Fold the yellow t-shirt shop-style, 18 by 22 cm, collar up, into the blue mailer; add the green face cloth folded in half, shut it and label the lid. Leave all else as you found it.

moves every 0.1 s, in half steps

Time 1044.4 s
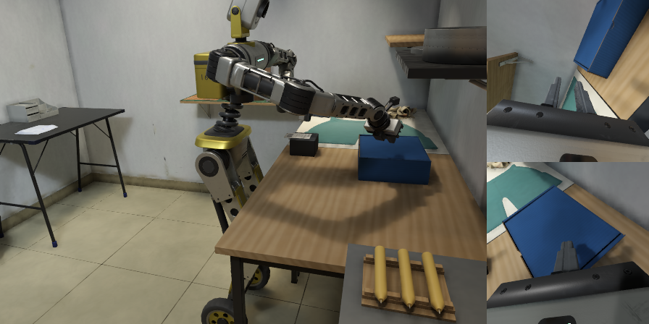C520 R629601572556564552568500427000e535548512 L589591653591511460484598490027e550540730

L403508527504506490500
L398510527504506490500e479522505
L395510525504506490500e479532502
L396510523504506490503e479538499
L404510520507506490500e477542495
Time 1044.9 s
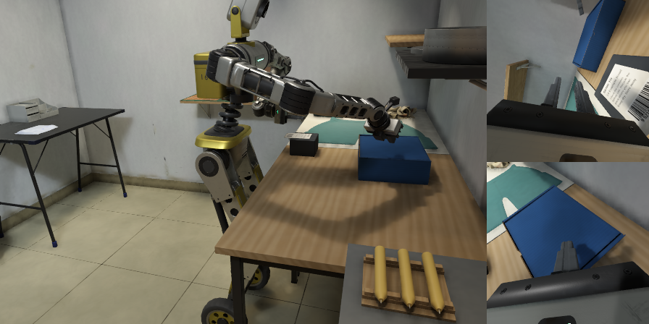C520 R629601572556564552568500427000e535548512 L561593660589504455493600495030e545547731

L413512517507506490500e474542495
L431514512504504490500e474540495
L449518507504504493500e480534495
L466524504503504494500e483528495
L477530501e483526495
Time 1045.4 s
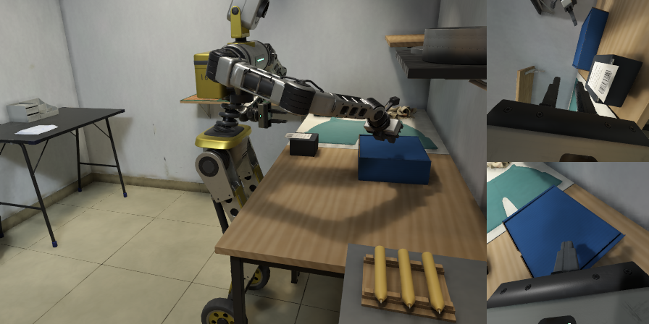C520 R629601572556564552568500427000e535548512 L544597663587499452500600499030e539556730

L483536498
L486542498
L489550498
L489556498
L491560497e478534485
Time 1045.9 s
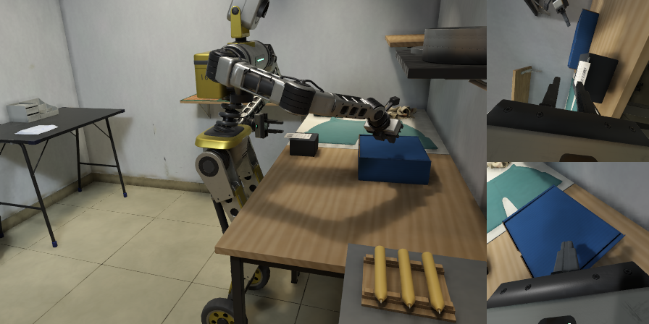C520 R629601572556564552568500427000e535548512 L540610663587499451501600499030e535566726

L496556496
L499536499
hold
L500502500501500501500
hold
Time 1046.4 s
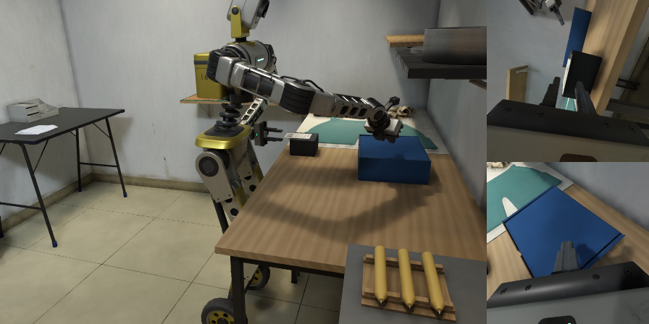C520 R629601572556564552568500427000e535548512 L539618662587499451501600499030e532570724

L501500499500500500497
L512498493
L526498486500500500497
L529498486
L524498486500500500497
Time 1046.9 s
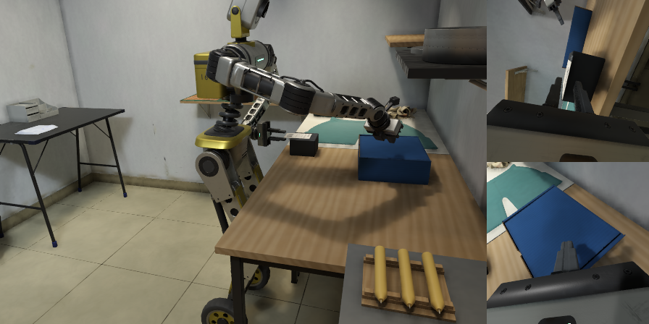C520 R629601572556564552568500427000e535548512 L543618660587499451500600500024e534570724

L519498488
L517500491500500500497
L511500494
L507500496
L504500498
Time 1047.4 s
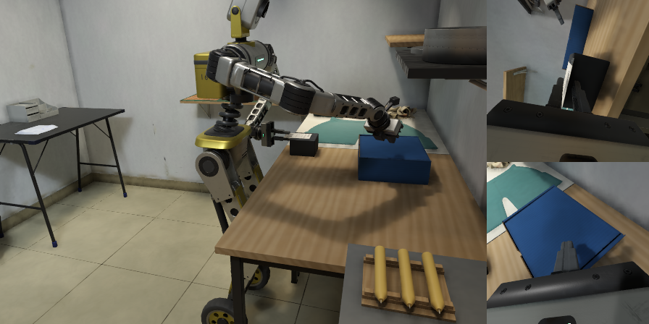C520 R629601572556564552568500427000e535548512 L547617658587499452501600500018e535569724

hold
hold
L500500500500500500494
hold
L500500500500500500488
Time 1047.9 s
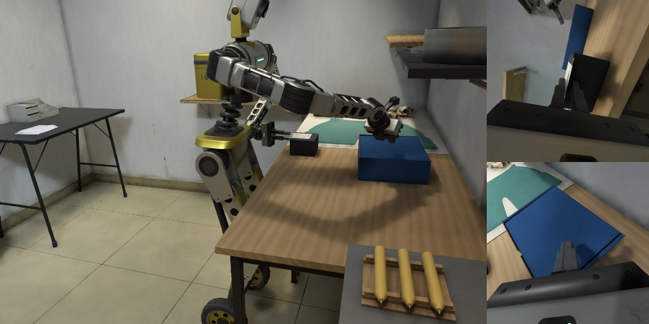C520 R629601572556564552568500427000e535548512 L548617658588499452501600500012e535569724

hold
hold
hold
L500500500503500508500
L501496499505500513500
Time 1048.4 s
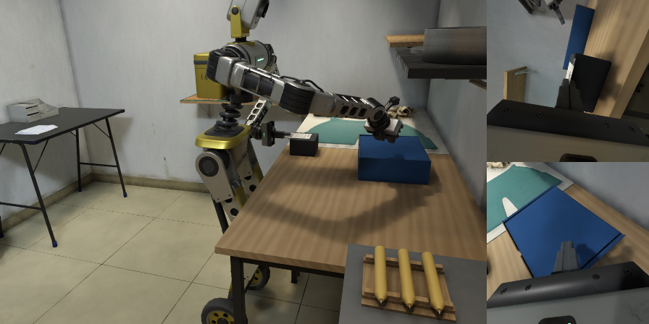C520 R629601572556564552568500427000e535548512 L548617658588500452500600500000e536569725

L501492499505500515500
L504488498505500515500
L506486497505500513500
L508486497505500513500
L508486497505500513500
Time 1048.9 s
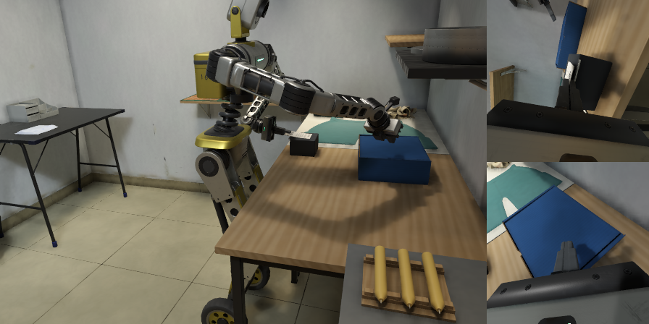C520 R629601572556564552568500427000e535548512 L548614657587514452486599505000e537562728

L507484498505500513500
L506484500505500513500
L506484500503500511500
L504490498502500507500
hold
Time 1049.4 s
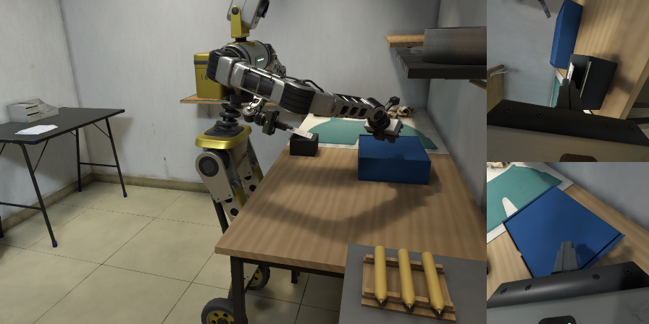C520 R629601572556564552568500427000e535548512 L550610657585525453476597508000e539555731

hold
L501484499497500494500
L504470498495500490500
L507466498495500487500
L511468497495500485500
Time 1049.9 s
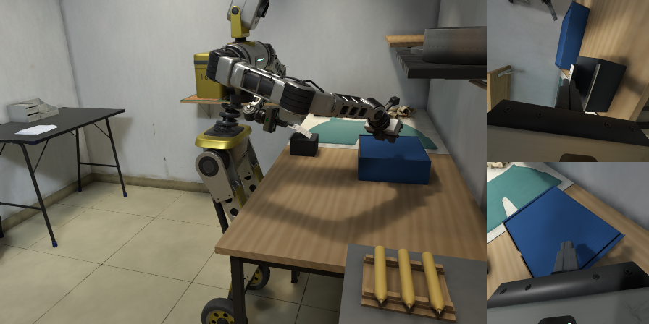C520 R629601572556564552568500427000e535548512 L551605657586519452482598506000e539554731

L514470494497500486500
L517472494495500487500
L520476491495500487500
L524478489495500487500
L532480483495500490500
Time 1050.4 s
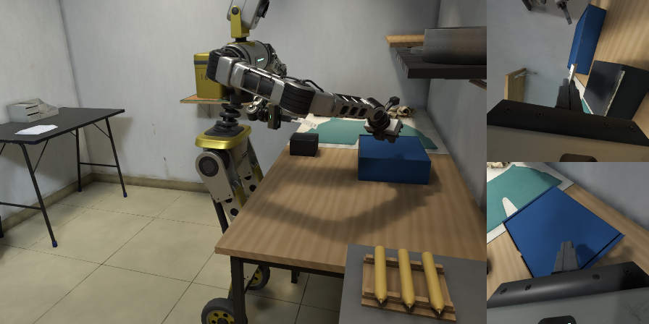C520 R629601572556564552568500427000e535548512 L556598655587506452494600502000e540553731

L543484475498500493500
L558486464500500494500
L569488455498500496500
L573490448
L573492445500500497500e529522478
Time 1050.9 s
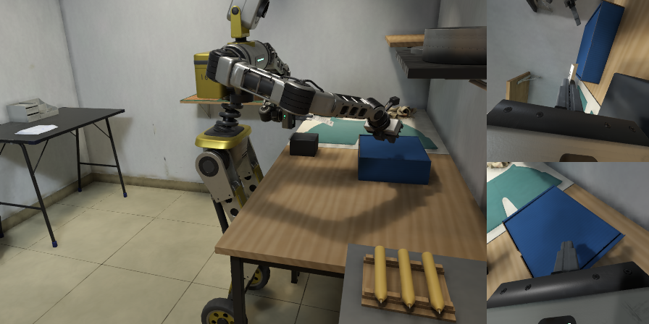C520 R629601572556565552568500427000e535548512 L572594644588501452499600500000e544556729

L572496444e534528472
L572500441
L571502435500498503500
L573502431
L571502430502498504500
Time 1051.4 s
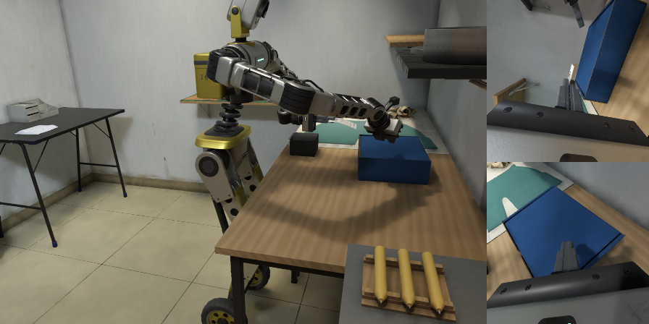C520 R629601572556564552568500427000e535548512 L592593627588500453499600500000e553566719

L569504433
L563504436e536528446
L560504441500498503500e535522448
L555506447502498504500e531516452
L551508454503498506500
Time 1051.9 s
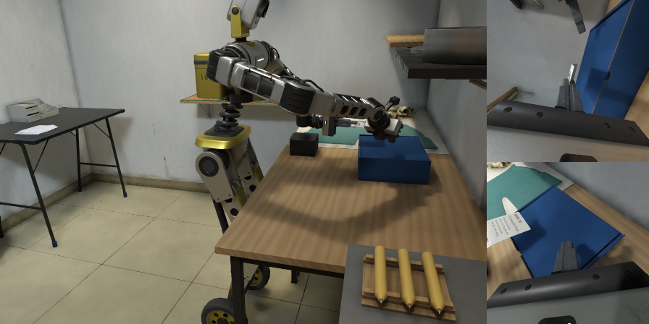C520 R629601572556565552568500427000e535547512 L609594610589503454497600501000e562573704

L545510460502500507500
L543510463502500507500
L540510466503498506500
L534510472503498506500
L521506484
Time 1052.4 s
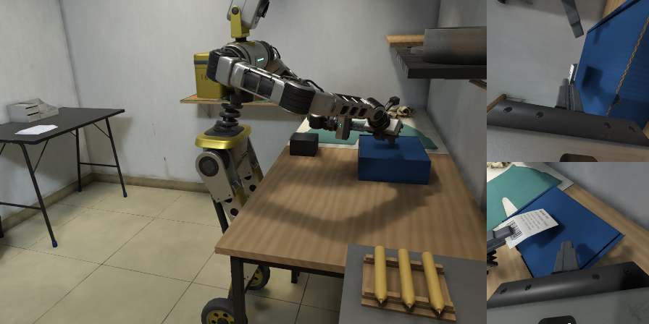C520 R629601572556564552568500427000e535548512 L621597600589509455491600503000e567575694

L507502496
hold
hold
hold
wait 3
L513504495502500510500
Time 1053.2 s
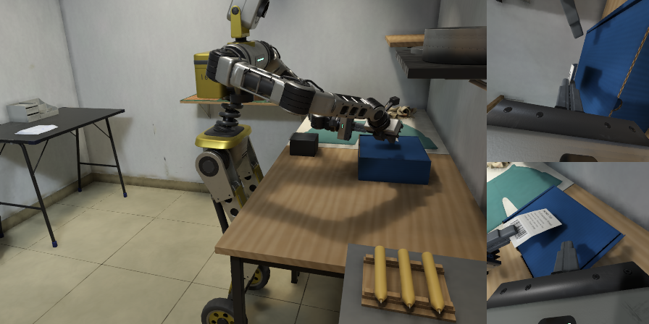C520 R629601572556564552568500427000e535548512 L622598599589511456490599503000e567576694

L527506492505500518500
L531506490506500520500
L527506492506500520500
L517506494505498521500
L511508497505498521500
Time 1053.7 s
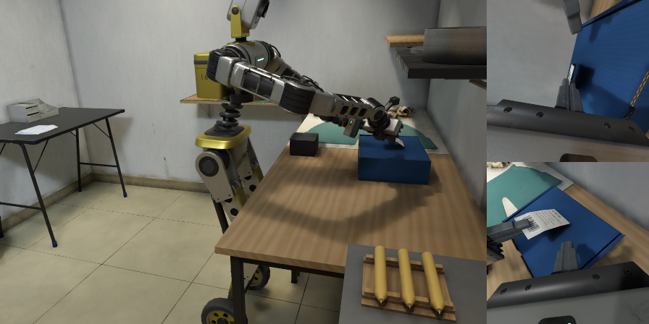C520 R629601572556564552568500427000e535548512 L628599597585530457471595508000e572572691

L503510500505500515500
L499512501505500510500
L494516503503500508500e506494500
L493520502502500507500e503496500
L493522502502500507500
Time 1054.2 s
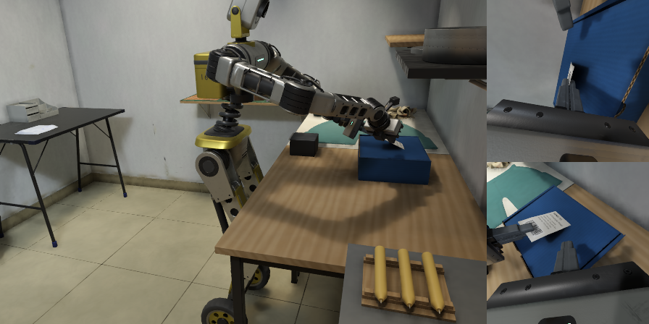C520 R629601572556564552568500427000e535548512 L628604597582539458462592511000e573570691

L493522502502500507500
L493518502502500507500
L496516502
L497514500502500504500
L497512500502500504500
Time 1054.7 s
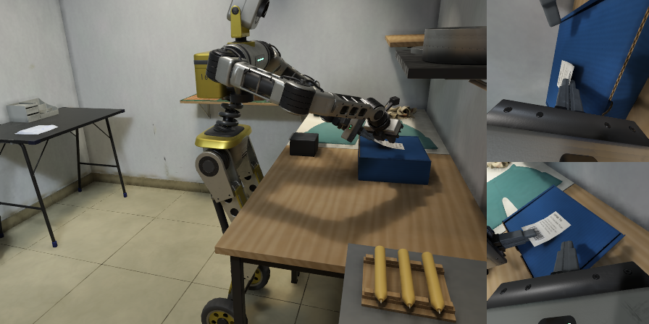C520 R629601572556564552568500427000e535548512 L626608597580543459457590512000e573571690

L500510500502500504500
L500512500502500504500
L500506500
hold
hold
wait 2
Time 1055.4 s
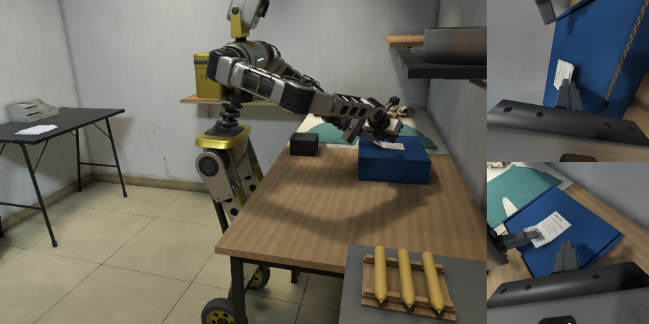C520 R629601572556564552568500427000e535548512 L626610597579545459456589513000e573571690

hold
hold
R519504526
R536508553
R542510561499500501500
R539510552
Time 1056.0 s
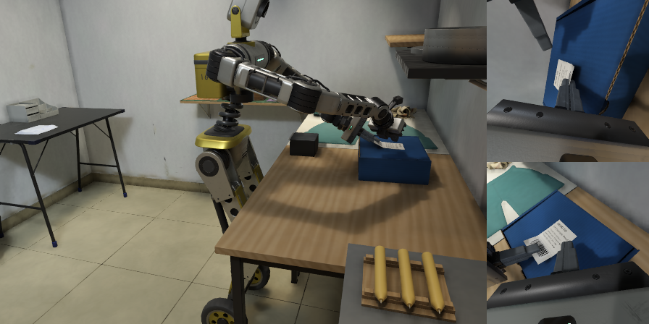C520 R636602582555565552568500427000e541549521 L626610597579545459455589512000e573571690

R531512546499502501500
R528514540
R525514532496500502500
R522514526
R519514521
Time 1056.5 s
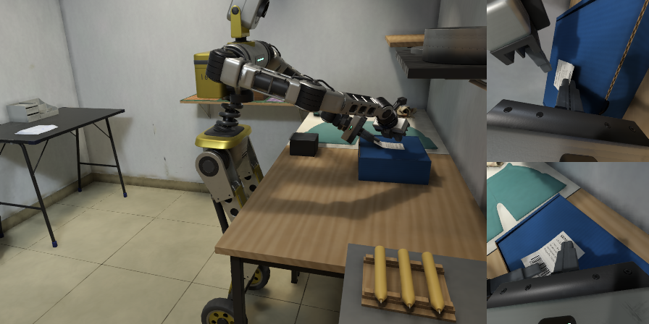C520 R643606591555567551568500427000e548551536 L626610597579545459456589513000e573571690

R516518515
R512518511
R507518507
R503516503
R501512501
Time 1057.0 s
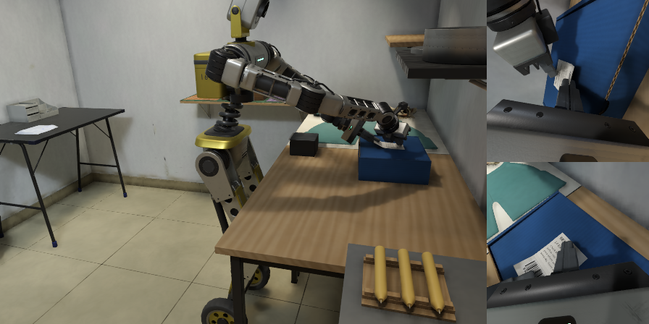C520 R645611593555567551568500427000e549554544 L626610597579545459456589513000e573571690

R503508500
R500508500
hold
hold
hold
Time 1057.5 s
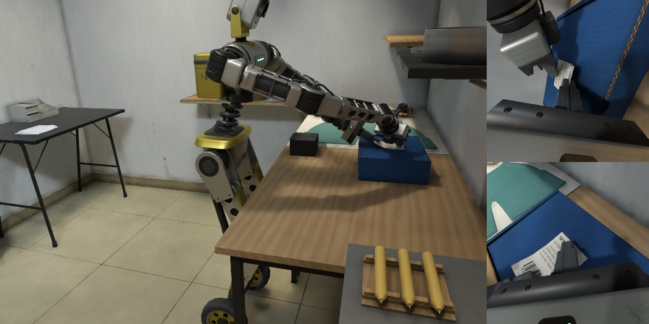C520 R645612593555567551568500427000e549555545 L626610597579545459456589512000e573571690

L500498500501500501510
L499494501501500501514
L496492502500500500500
L496492502
L492494503
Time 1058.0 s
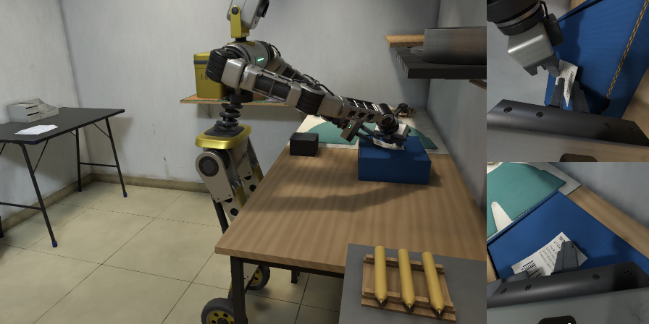C520 R645612593555567551568499427000e549555545 L625608598579546459455589513014e573570691

L486494503
L482494505
L478492506500500500504
L475490506
L472490507500500500507
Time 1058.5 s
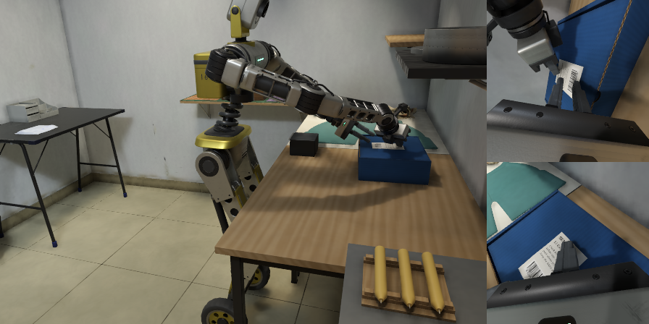C520 R645612593555567551568499427000e549555545 L619606599579546459455588513024e572571693

L471488514499500499500
L471486519498500496505
L471484525500500494500
L468482531500500494505e488488533
L466480539497500494500e486484539
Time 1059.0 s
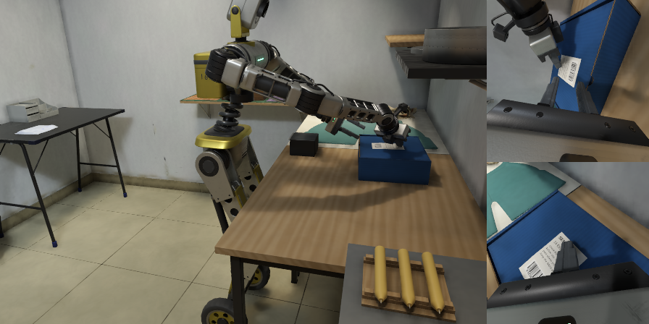C520 R645612593555567551568500427000e549555545 L611601606581542459459590512034e569569699

L468478546497500494506
L465478552498500496500
L464476556500500494505
L461472562498500493500
L462474561
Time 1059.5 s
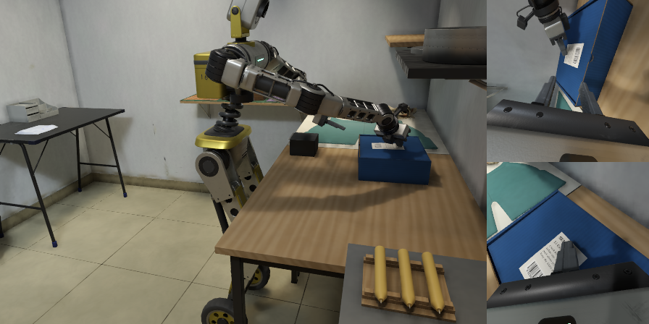C520 R645612593555567551568499427000e549555545 L600594622583537458464593510045e562562714

L477484536
L495494511
hold
hold
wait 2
L500502500
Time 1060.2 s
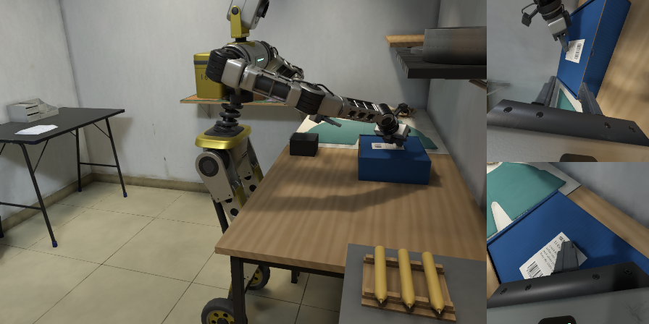C520 R645612593555567551568499427000e549555545 L599593625583537458464593510045e559559719

L500504500
hold
hold
hold
R499494501
R492486503
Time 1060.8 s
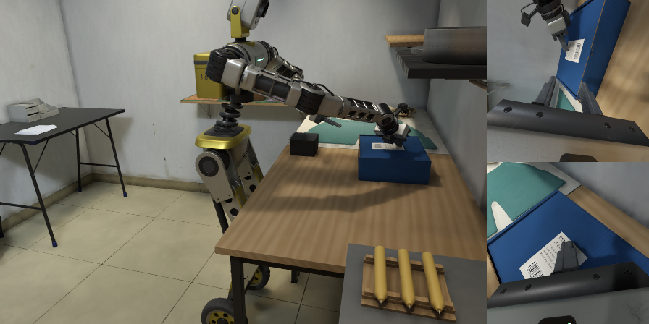C520 R645611593555567551568500427000e549555545 L599593625583537458464593510045e559559718

R472486509
R451494514
R455504513
R473510508
R489514503 L501500501
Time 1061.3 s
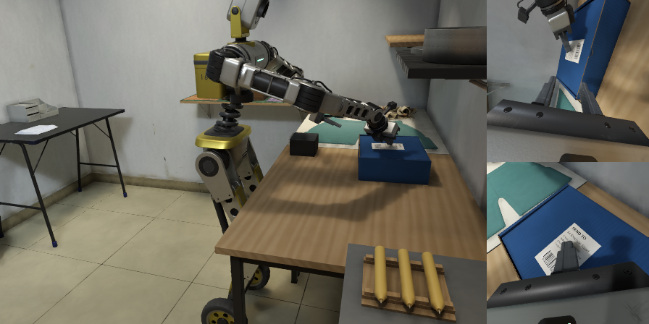C520 R636611596555567550568499427000e547552534 L599593625583537458464593510045e559559718

R496512502
hold
hold
R500504500
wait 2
R496496502
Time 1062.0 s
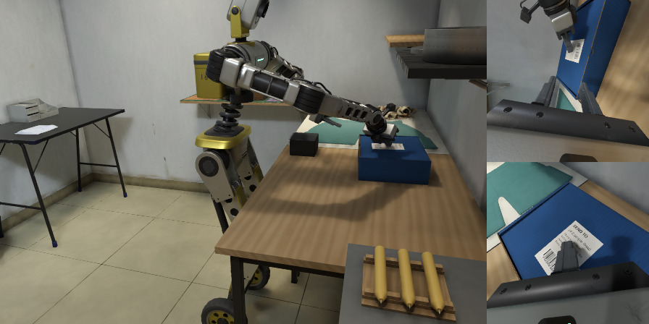C520 R636612596555566551568499427000e546552534 L599593625583537458464593510045e559559719

R489488503
R472486507
R454494511
R458504513
R475510509e498488490
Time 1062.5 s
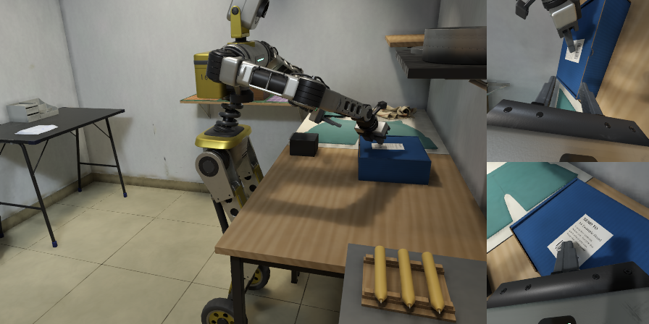C520 R628610598555567551568499427000e546547528 L599593625583537458464593510045e559559719

R489514503
R497510503
R500508500
hold
hold
